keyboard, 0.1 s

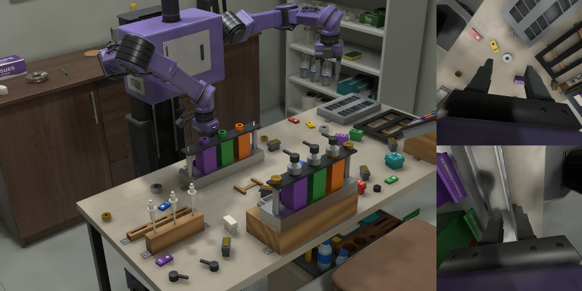R -75 890 1619, 3 100 -4, -60 5 80, 26. L 363 726 1861, 0 100 0, 96 0 -28, 58. Base. Camera 926, -2 47 88, 100 5 0

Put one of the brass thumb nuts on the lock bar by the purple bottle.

R> a2 r22 s4 q1
